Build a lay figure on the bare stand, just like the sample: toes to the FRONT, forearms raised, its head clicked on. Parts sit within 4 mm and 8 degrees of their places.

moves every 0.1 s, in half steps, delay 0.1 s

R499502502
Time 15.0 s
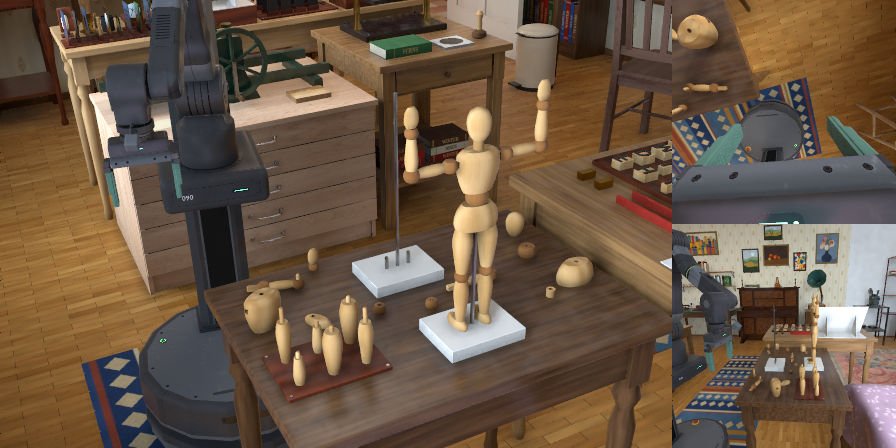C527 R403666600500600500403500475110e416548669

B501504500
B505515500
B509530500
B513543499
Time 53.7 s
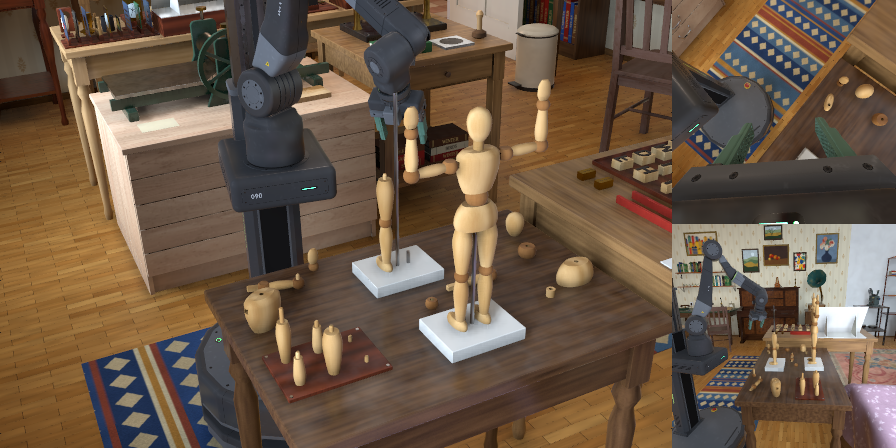C527 R534665662514590542595500469080e485546687

R588574506502442499500
R582578496502444499500
R576582490502444499500
R570586487504444499500
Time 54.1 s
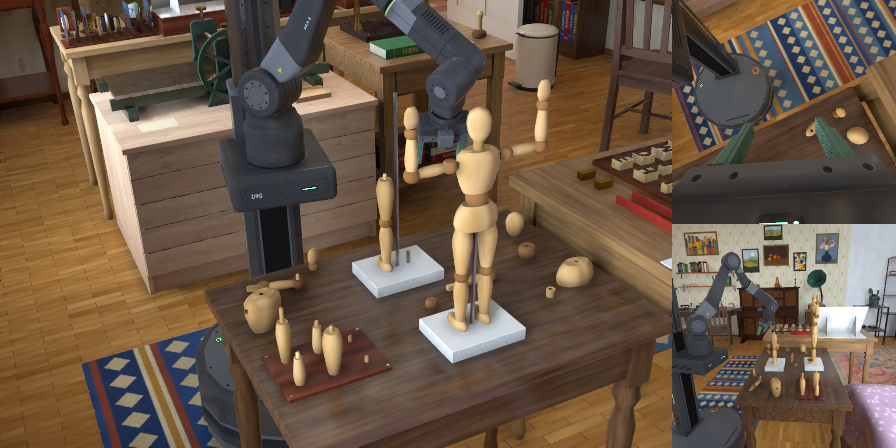C527 R553680664494589544599501512080e510560680

R563590484504444501500
R556592485504444501500
R547588486504450501500
R534580489504458501500
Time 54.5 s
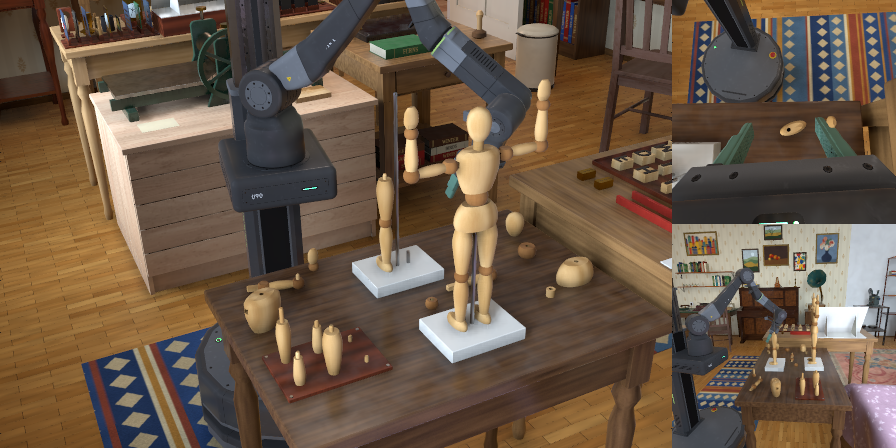C527 R568699660474588541585500553080e533580676

R518562495502472501500
R506540500500484500500
R499518502
hold
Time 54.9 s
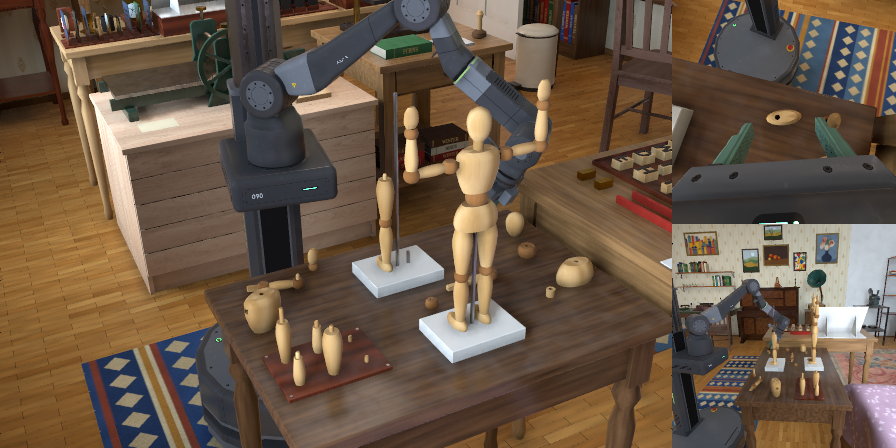C527 R573713659464586536571500571080e543594675

hold
hold
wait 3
R496500499
hold
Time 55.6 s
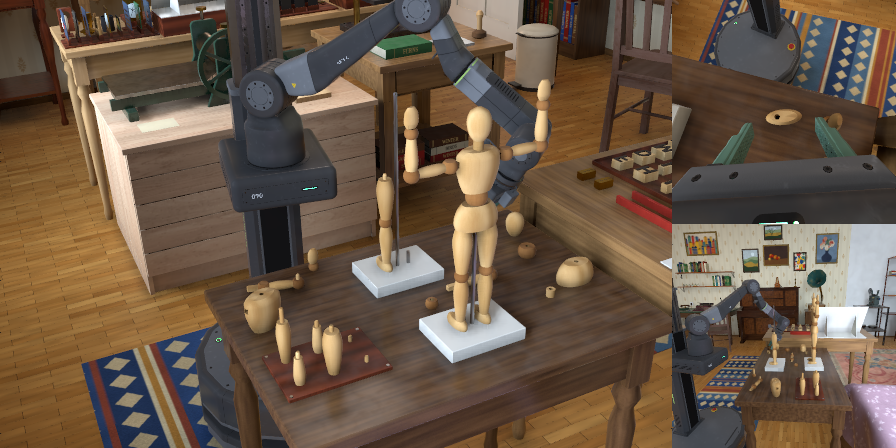C527 R573713659464587535570500571080e543595675

hold
hold
R494514507
R489526511
R485532515
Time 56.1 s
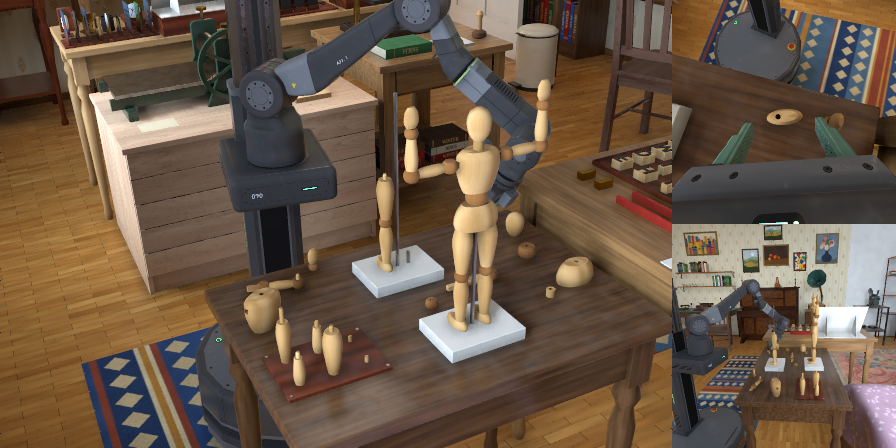C527 R572714659464587535570500571080e543595675

R485532515
R487526511
R490520507
R494512507
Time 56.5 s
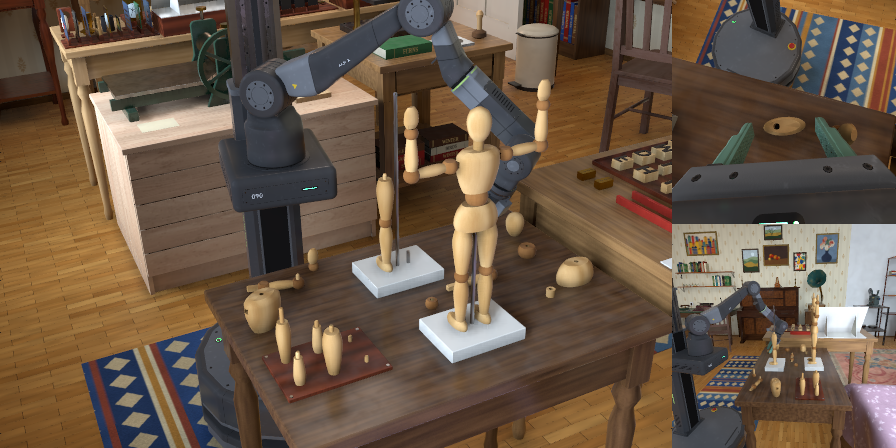C527 R570720661464587535570500571080e545597675

R496508505
R497504503
hold
hold
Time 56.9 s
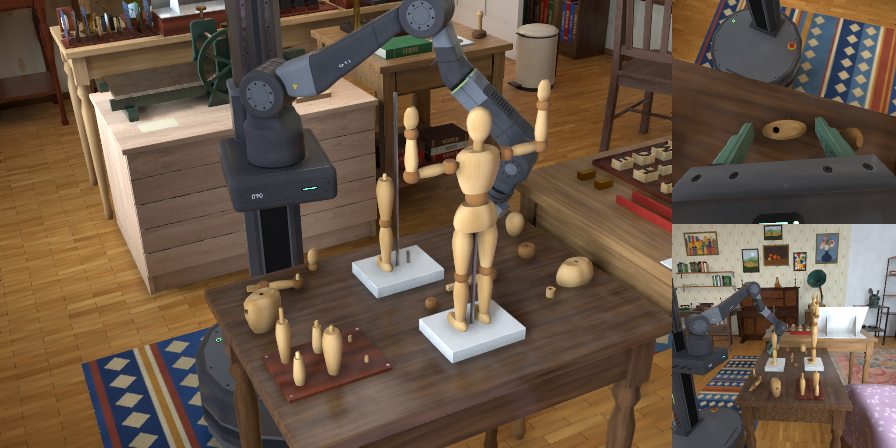C527 R569722662464587535570500571080e545598676

R498502501
R498504501
R498504501
R498504501500500500474
hold
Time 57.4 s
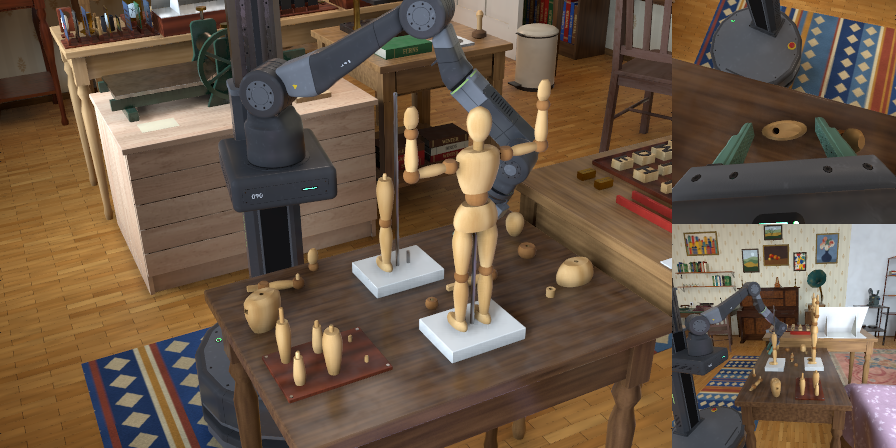C527 R569723662464587535570500571080e545598676

hold
R498500499
hold
hold
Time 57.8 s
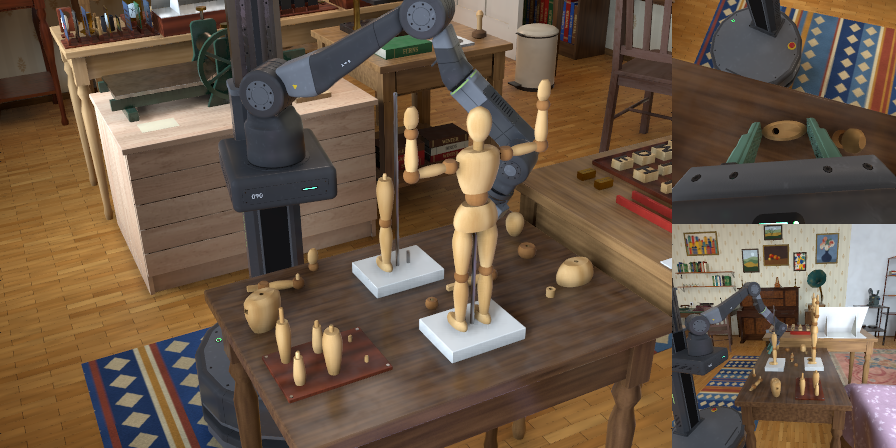C527 R569723662464586535570500571058e545599676

R498498501
R498482501
R498462501501502498500
R498444499499518498500
R498432499497536497500
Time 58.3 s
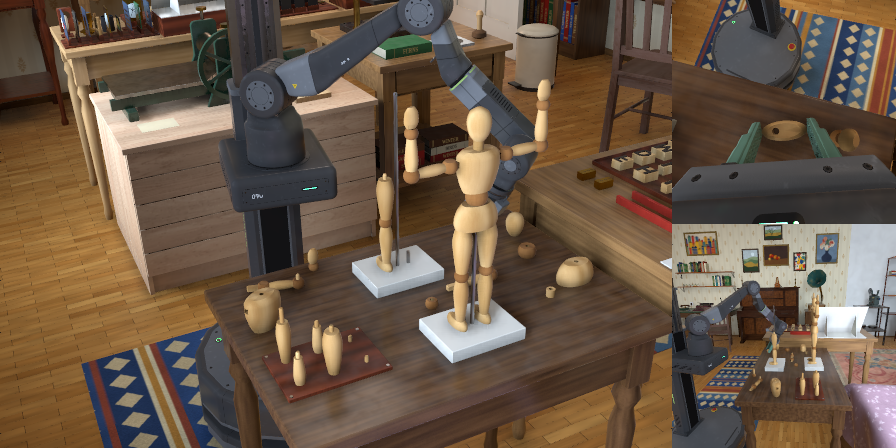C527 R569719662465587535571500571058e544595676

R499426498497554497500
R499428498497566497500
R500432494494570498500
R500436494494572498500
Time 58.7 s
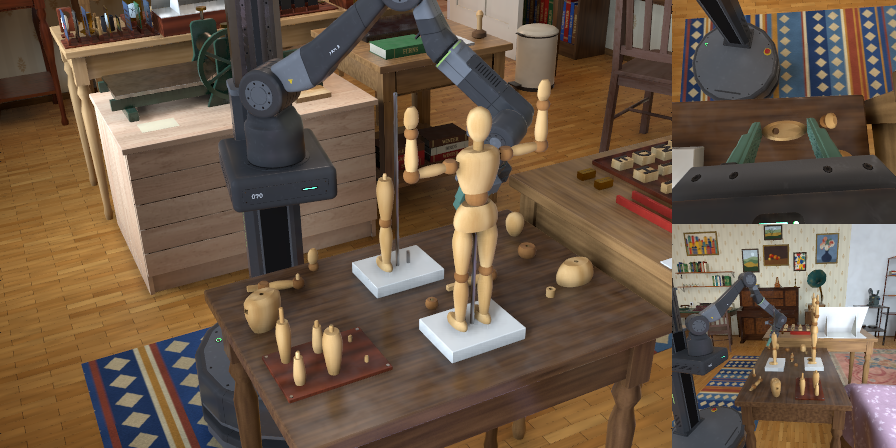C527 R569704662482588543592500540058e533581674

R498440491494572498500
R497442489494570500500
R497444487493570502500
R496448486493572502500
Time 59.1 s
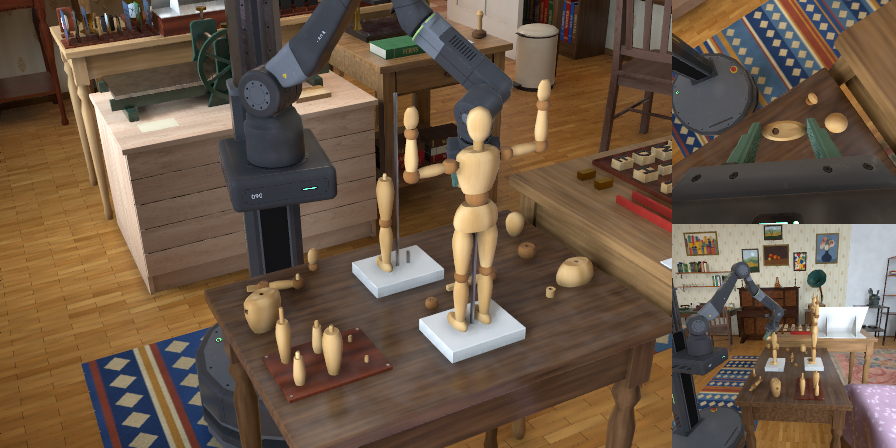C527 R569690659506590542599500487058e519568676

R494452484493572502500
R495454482493570504500
R493458481495568505500
R491462481495568505500
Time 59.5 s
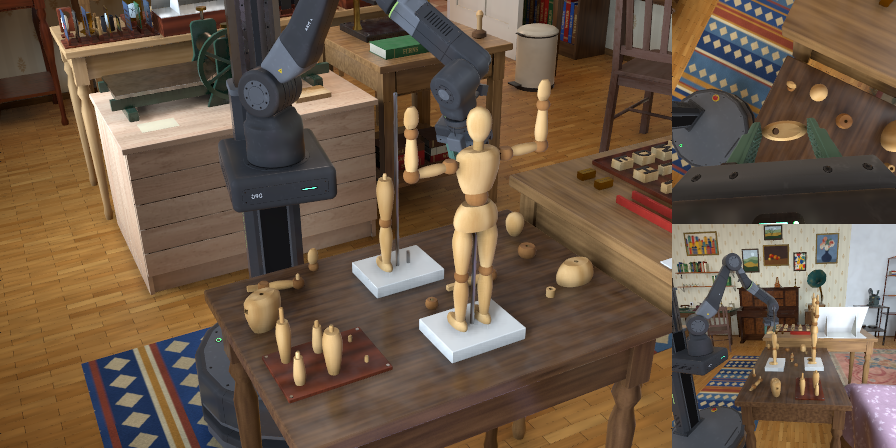C527 R568679656523593529579500438058e507557681

R489468478496568507500
R489472478496568507500
R489476478496568505500
R488480478498568506500
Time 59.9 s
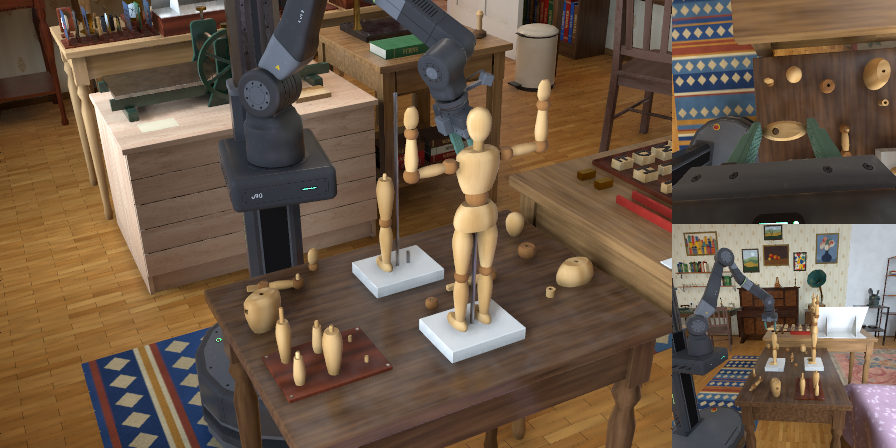C527 R567672651529595513538500408058e499552687

R486484477500566506500
R484490477501566504500
R482494476499566504500
R480498476499566504500
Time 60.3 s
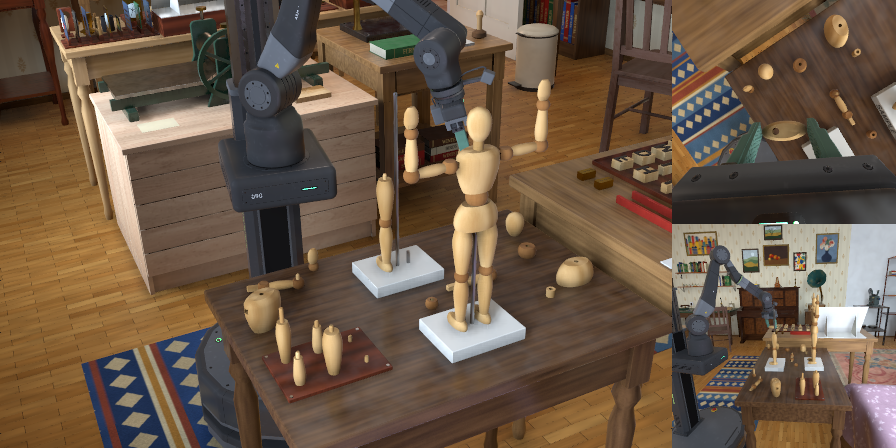C527 R564668646528596498489501401058e495549690

R480504476501566502500
R478508475502568501500
R476514475500568500500
R474518474498568499500
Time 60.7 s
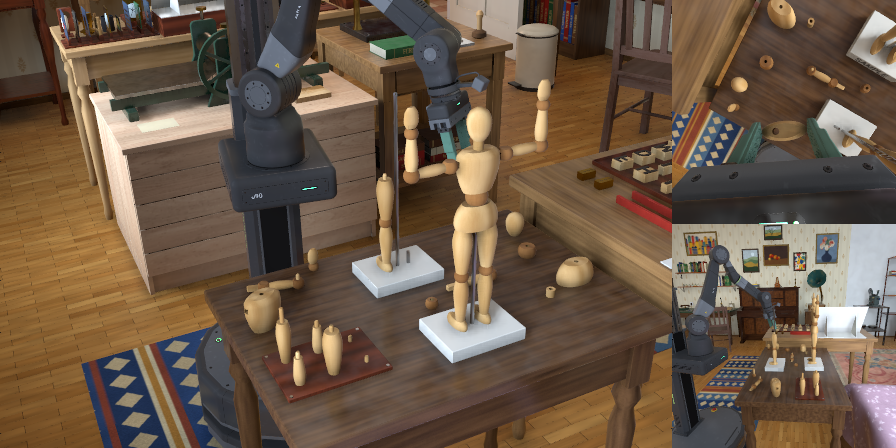C527 R560669641521597486443501418058e495549691

R472522473498566499500
R472526475497566497500
R470530475497566497500
R467532476494566498500
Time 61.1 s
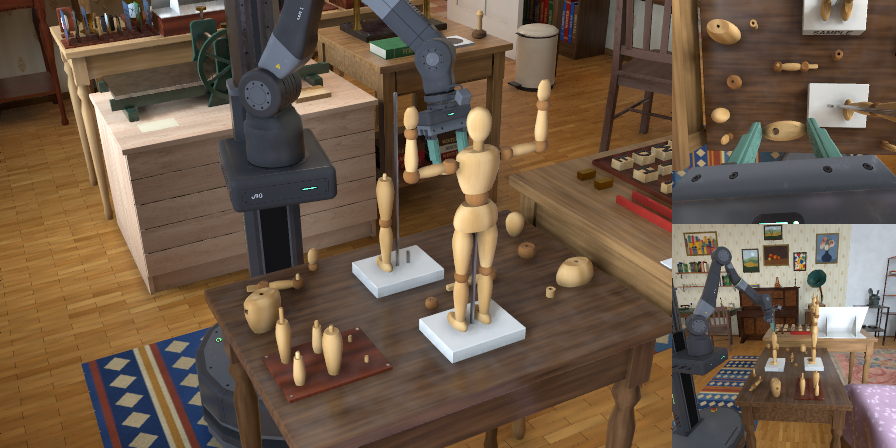C527 R555673635512596476411500455058e498551689

R465536476492566498500
R465538478492568500500
R463542477492568500500
R461546477489568501500
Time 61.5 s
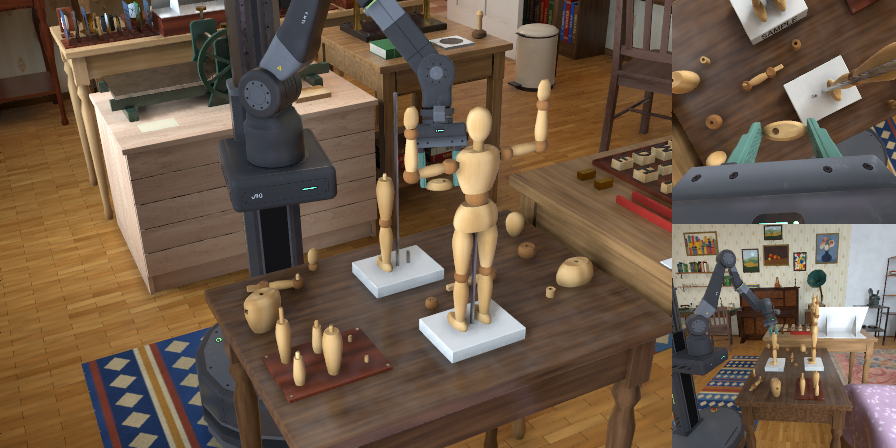C527 R547680630499595468400500503058e504554686

R457550477489570503500
R458552478488570505500
R456554479488570507500
R455558481490568507500
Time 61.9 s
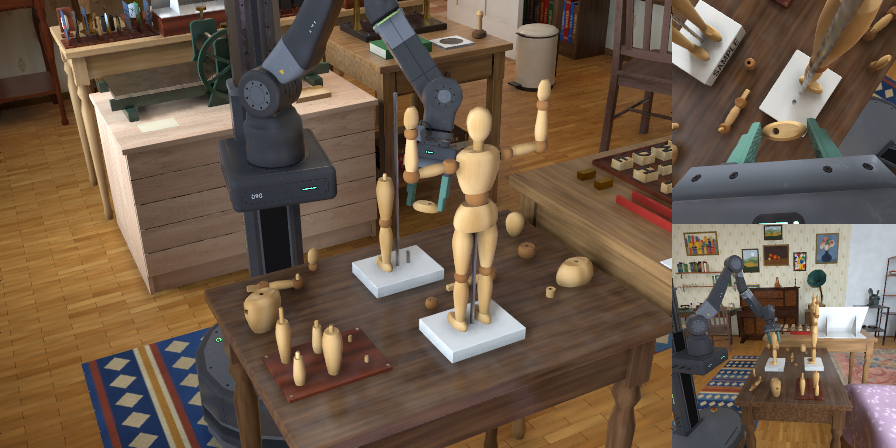C527 R539691625479592467415500552058e514562679

R459558484492564508500
R464554488493556509500
R473546492496540507500
R483534495496524505500
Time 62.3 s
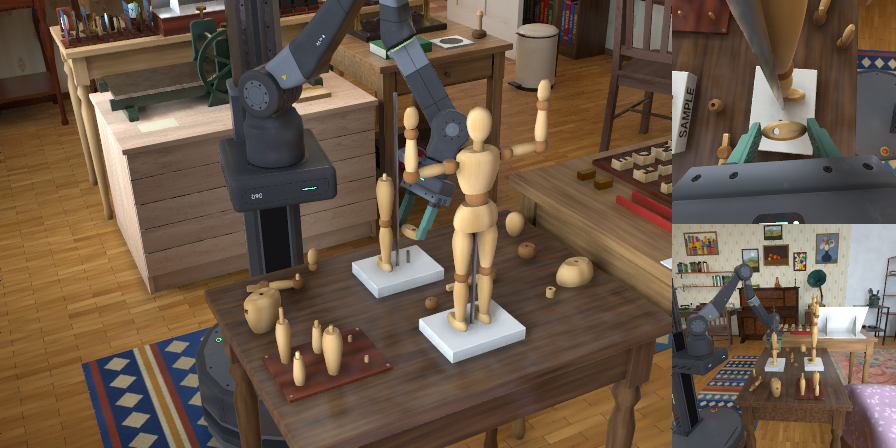C527 R531703621459588475448500585058e523573670

R490518499
hold
R498500501501500498500
hold
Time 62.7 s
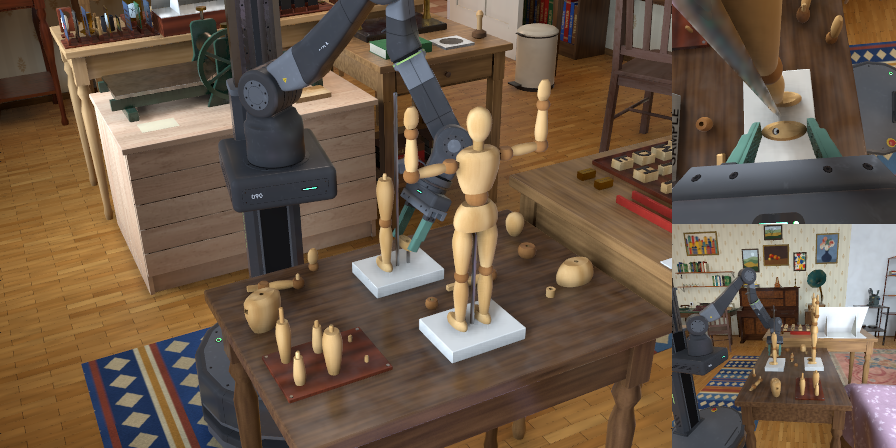C527 R528707620455586479457500591058e526578667

hold
R499502502500500500490
R499506502
R499510502500502500500
R499512502
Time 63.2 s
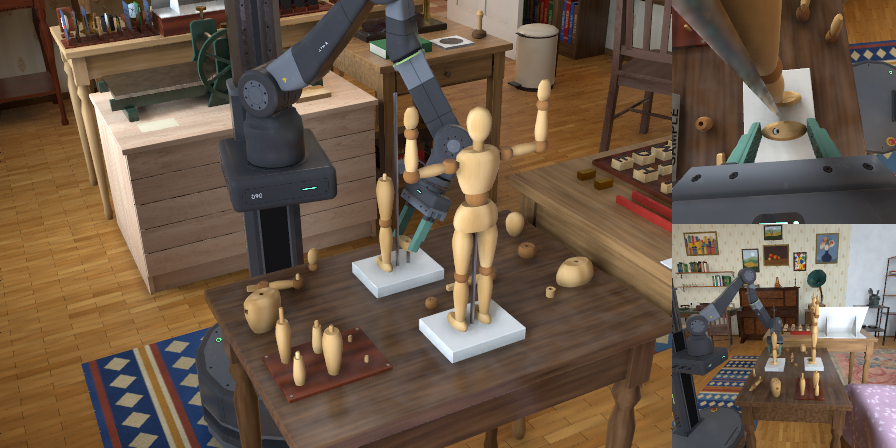C527 R529708620455587479458500591058e526578667

R498512501
R498512501
R498512501
R499512502
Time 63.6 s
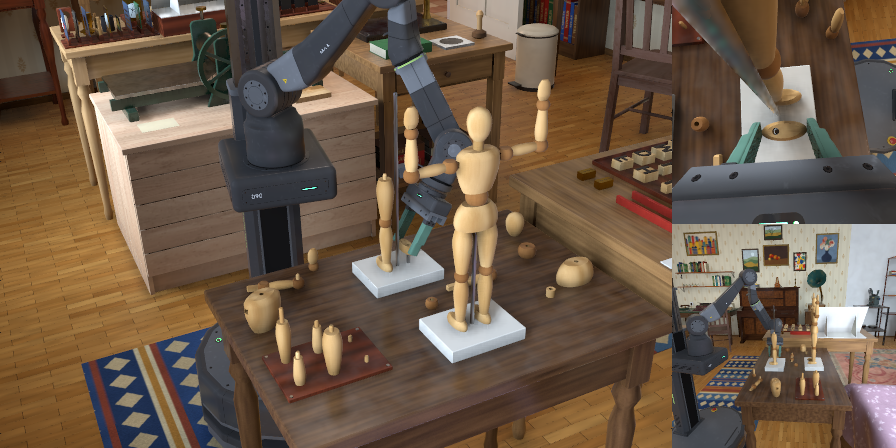C527 R529710620455587480459500591058e527580666

R499512502
R498512499
R498512499
R499512502
